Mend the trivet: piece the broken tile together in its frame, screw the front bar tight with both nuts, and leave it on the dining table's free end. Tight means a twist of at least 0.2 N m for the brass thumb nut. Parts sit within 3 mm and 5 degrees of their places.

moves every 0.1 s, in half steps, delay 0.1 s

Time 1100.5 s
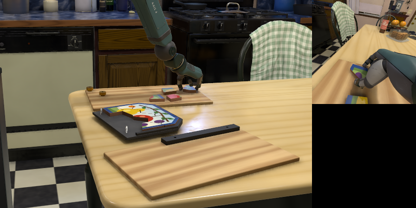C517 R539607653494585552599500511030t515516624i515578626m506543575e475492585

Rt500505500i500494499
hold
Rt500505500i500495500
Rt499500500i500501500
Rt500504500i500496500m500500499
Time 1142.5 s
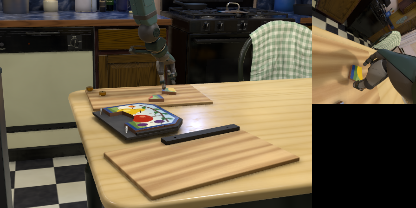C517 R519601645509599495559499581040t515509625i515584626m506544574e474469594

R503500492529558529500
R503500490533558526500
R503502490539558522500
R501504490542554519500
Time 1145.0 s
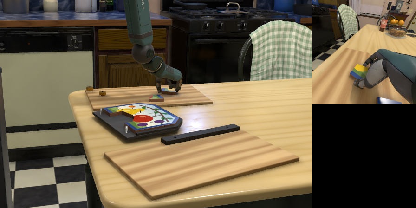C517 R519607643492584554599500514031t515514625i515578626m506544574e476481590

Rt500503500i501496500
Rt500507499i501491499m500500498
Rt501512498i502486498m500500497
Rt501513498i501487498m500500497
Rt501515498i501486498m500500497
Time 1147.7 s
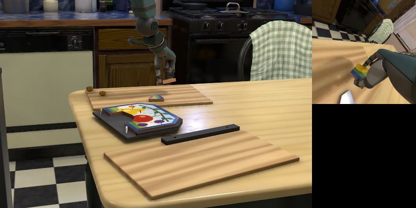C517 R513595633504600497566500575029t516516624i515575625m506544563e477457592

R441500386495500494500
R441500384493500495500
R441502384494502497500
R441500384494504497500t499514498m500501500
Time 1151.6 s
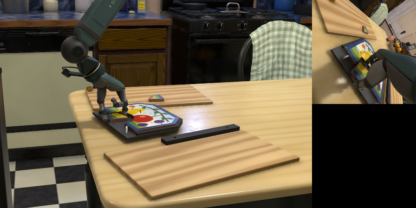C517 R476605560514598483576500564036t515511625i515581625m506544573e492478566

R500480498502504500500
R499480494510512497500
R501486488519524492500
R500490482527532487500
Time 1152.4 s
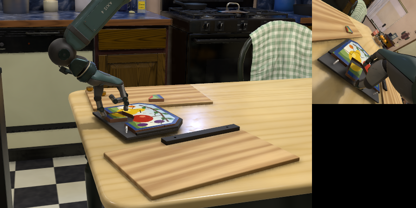C517 R476601556522598500589480541036t515511625i515581625m506544574e493487559

R500514498
R502508500500500500500
hold
hold
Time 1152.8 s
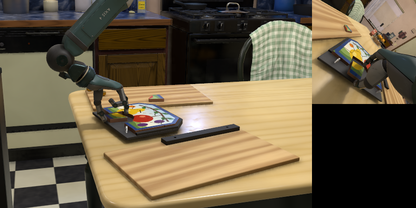C517 R476604556523597501589479540036t515511625i515581625m506544574e492489559

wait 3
R504500500
R506500499500502500500
R508500499
R508500501
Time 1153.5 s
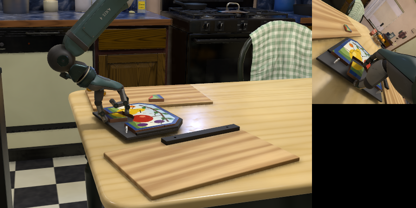C517 R477604556523597501589479539036t515511625i515581625m506544574e492488558

R509500505
R509500511500496500500
R510500515
R512500517500496500500
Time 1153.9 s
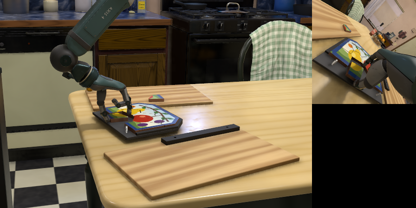C517 R479604558523597501589479541036t515511625i515581625m506544574e492487560

R512498517500496500500t500501500
R510500513500496500500
R507500509
hold
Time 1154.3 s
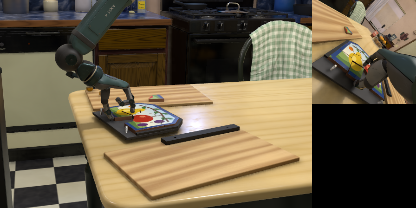C517 R481604561523597502588479543036t515512625i515581625m506544574e492485562

hold
R500500500
hold
hold
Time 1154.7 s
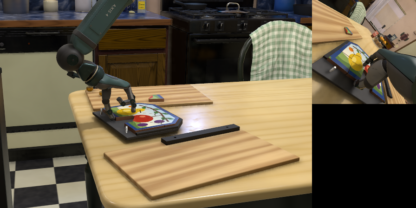C517 R481604561523597502588479543036t515512625i515581625m506544574e492485562

R500494500
R500490500
R498486502502502500500
R493484505506504503500
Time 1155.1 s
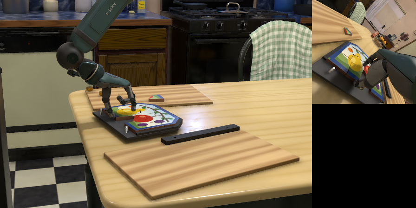C517 R481602561523597502588478543036t515512625i515581625m506544574e493483563

R483488512515510506500
R478496517523514509500
R481506512519512508500
R491514505510508503500
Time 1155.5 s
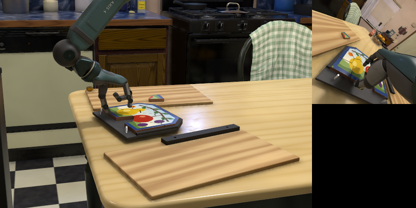C517 R477601564518597513592479533036t515512625i515581625m506544574e491484565

R496516502
R498514502502500500500
hold
R500502500
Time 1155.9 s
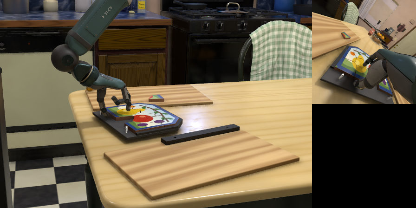C517 R477604565518597515592478531036t515512625i515581625m506544574e490487566

hold
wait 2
R502500502
R506500503
R509500505
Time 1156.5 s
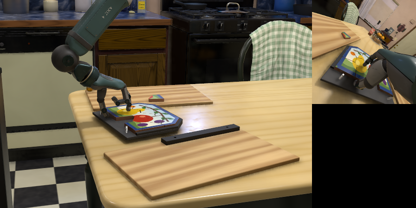C517 R477604565518597515592478531036t515512625i515581625m506544574e490487566

R509500507
R505500506500498500500
hold
hold
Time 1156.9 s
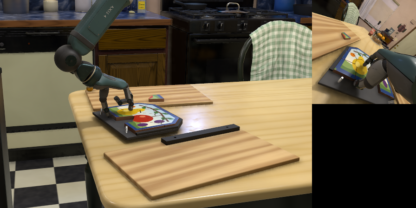C517 R478604566518597515592478532036t515512625i515581625m506544574e490486566

hold
hold
R500492500
R500484500
R502472504502502502500
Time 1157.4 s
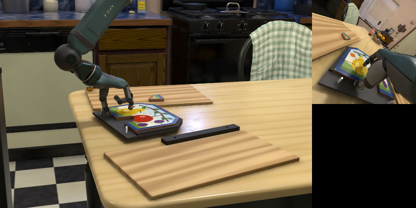C517 R478602566518597515592478532036t515512625i515581625m506544574e490485567

R507466509505504506500
R519476528511506511500
R532490551518510514500
R547498575522510516500
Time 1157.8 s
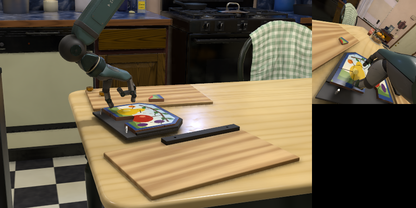C517 R482597573512597523595482526036t515512625i515581625m506544574e491476571

R555500594524510515500
R560500606526510515500
R563500610526512515500
R562502608526512515500
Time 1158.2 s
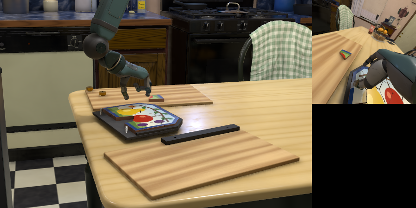C517 R494597595503592540598490516036t515512625i515581625m506544574e486469580

R560504604526514515500
R553508591528516513500
R543510574525516511500
R527510547519512508500
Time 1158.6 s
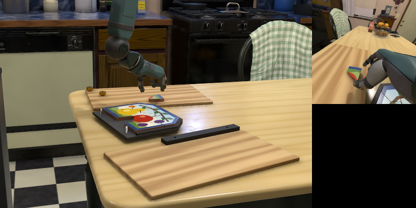C517 R506599615499583557600498504036t515512625i515581625m506544574e482470586

R515508524515510504500
R507504507
hold
hold
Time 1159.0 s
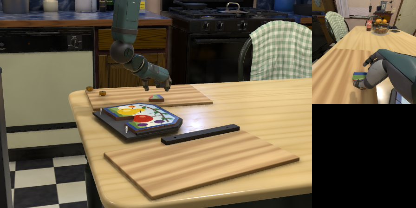C517 R508599619500579562600500499036t515512625i515581625m506544574e482472586

hold
R500500500
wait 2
R500502500
R500508498502502500500
R498518498504504500500
R498526498506504499500
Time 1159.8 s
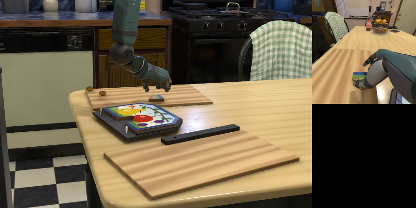C517 R508601619501578563600500498036t515512625i515581625m506544574e481474586

R498530498
R500530498i500499500
R502520500t501505500i501495500m500500499
R500512498t501500500i500499500m500499500
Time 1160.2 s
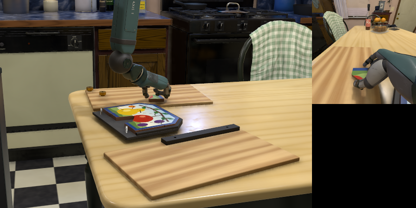C517 R507607619502577564600500498034t515513625i515580625m506544574e480481585

Rt500505500i500495500m500500499
Rt500499500i500501500m500500501
Rt499504500i500495500
Rt499504500i500495500
Rt499505500
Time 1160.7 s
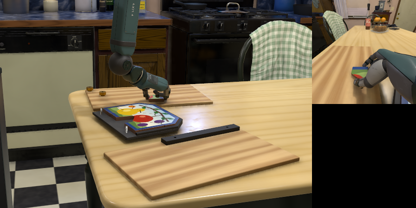C517 R507608618502577564600500497029t516516625i515576626m506544574e480481585

Rt499505500i500498500
Rt499504499i500495499m500500499
Rt500509498i501490498m500500497
Rt500513497i501486497
Rt500511498i501488498m500500497
Rt500512498i501487498m500500497
R500500500t500510498i501490498m500500497
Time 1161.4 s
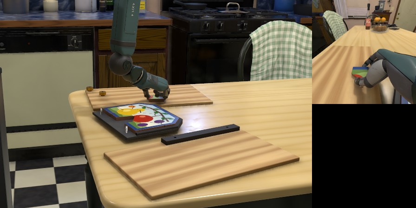C517 R507608618502577564600500497024t516519624i515572625m506544570e480481585

Rt500505499i501494499m500500497
Rt500504499i501495499m500500497
R500500502494496501500m500500497
R500498502486492500500t500506500
R503496506472480499500t500507500i500493499m500501498
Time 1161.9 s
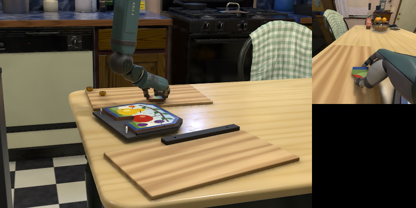C517 R507608618500580561600500501025t516518624i516573625m506544566e480480585

R503496508459468497500t500509499i501492499m500501498
R503496508459464495500t499510498i501491498m500501498
R501496506467468496500t498506499i500495499
R500490504479480496500t498504499
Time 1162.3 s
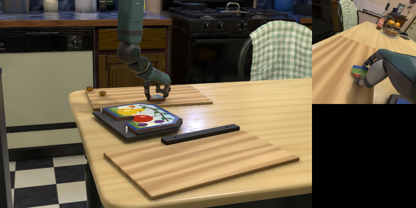C517 R508607619491593536597500524025t516519624i515573625m506545563e481472587

R500480502492490499500t499505499i500494499m500500501
R500460498494492499500t500507499i501493499
R498438496490488497500t501508499i501491499m500500499
R495432493477476497500t501510499i501490499m500500499
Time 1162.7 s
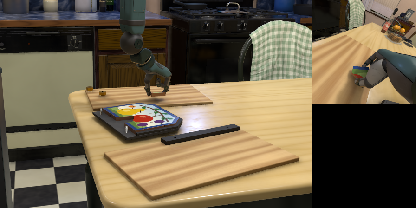C517 R507599618491596528595500532025t515518624i515572625m506545564e482462587

R490438485466462498500t501511499i501489498
R485458476457452497500t501512498i501488497
R480478468458446499500
R478492464458444501500
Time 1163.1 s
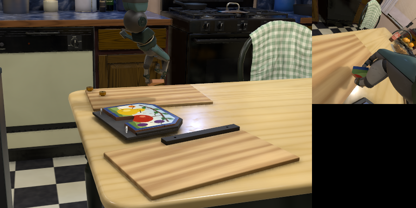C517 R504590612489599496580511559025t515519624i515572625m506545563e481448587

R480498462460444501500i502489498
R477502458462442502500
R477502458464440504500
R477502458467440508500
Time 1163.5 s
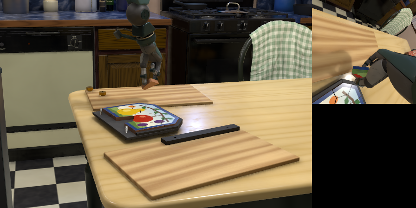C517 R500590602496594466548532582025t516519624i515572625m506545563e481444586

R477502456469440510500
R477502456473440509500
R475500455475438511500
R475500455476438515500t501510498i501490498m500500499
